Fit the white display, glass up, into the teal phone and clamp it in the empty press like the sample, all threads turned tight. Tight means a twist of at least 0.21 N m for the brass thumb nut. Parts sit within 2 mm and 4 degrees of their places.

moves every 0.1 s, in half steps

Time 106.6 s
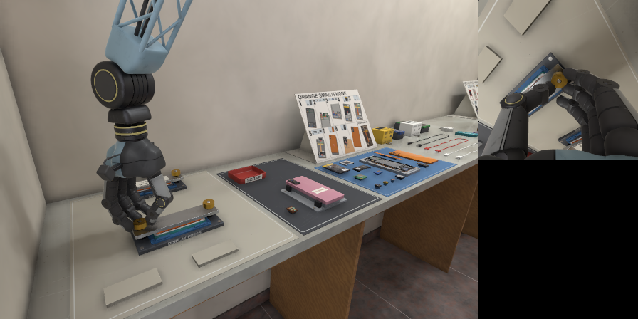C519 R448577373500600499405501532010t500483674i530517677m500517677r470508674e515421339

R504498490500614500500
R502496489500618500500
R499496489500618500500
R497496489500618500500i500489496
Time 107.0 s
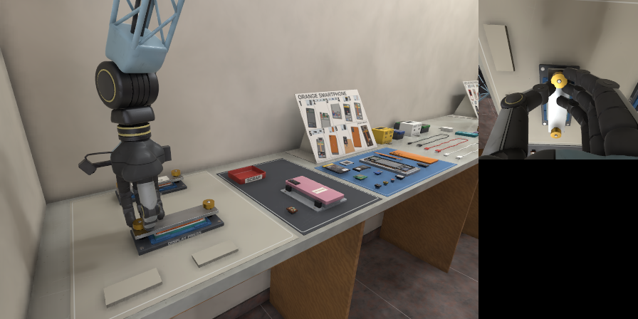C519 R450577371501600498448502585010t500483674i530517677m500517677r470508674e509418329

R494496489501618499500
R492496490503616500500
R490496491503614500500
R490496493501614501500
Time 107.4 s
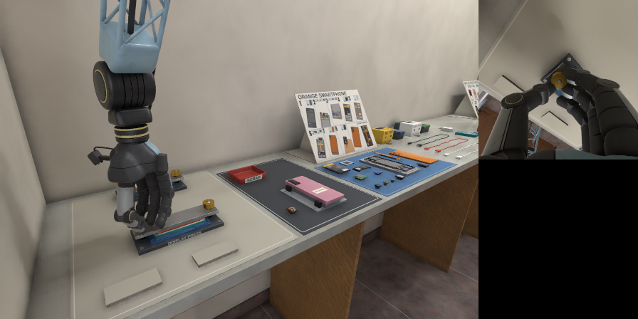C519 R450577368501600499534501594010t500483674i530517677m500517677r470508674e501418317

R488498495501614501500
R487496496501612501500
R487496499500610500500
R487498502500608500500
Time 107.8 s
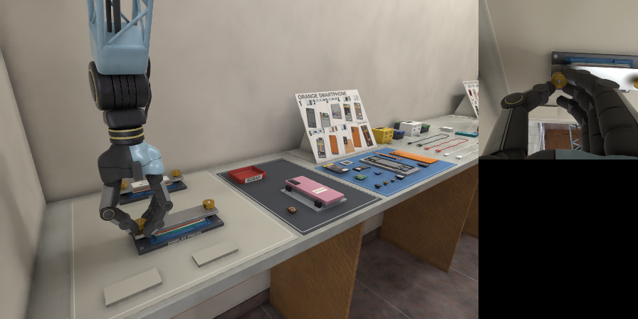C519 R448577366500600498590500544010t500483674i530517677m500517677r470508674e494421306

R489498503501606499500
R487498505503606500500t500514494i500490496m500491497
R490498508503606500500t500506498i500496499m500496499
R492498509501604501500t500499500i500501500m500501500
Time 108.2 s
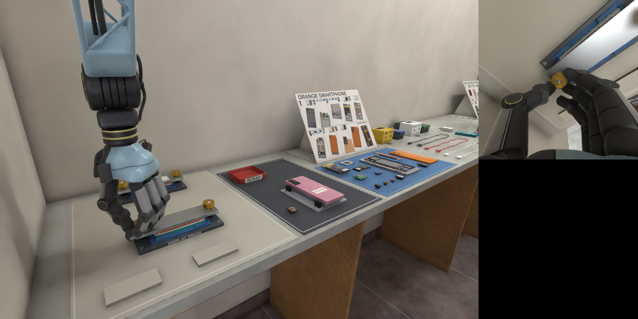C519 R445577366501600499596499473011t500483675i530517677m500517677r470508674e488426296

R493498507500596500500r500501500
R496498507500578500500i500501500m500501500r500502500
R497498506500554500500t500500499i500501500m500501500
R500498506500530500500t500499499i500503500m500503500r500503500
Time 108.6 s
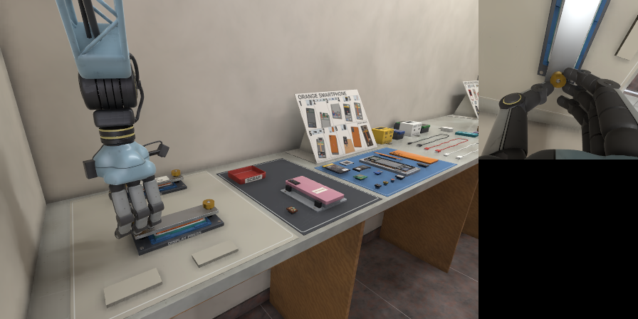C519 R444577366500600499571499430014t500480675i530518677m500518677r470509674e484431291

Rt500495499i500507500m500507500r500509501
Rt500493501i500507501r500513503
Rt500492501m500505501r500512503
R500498500501496501500t500493501r500508503
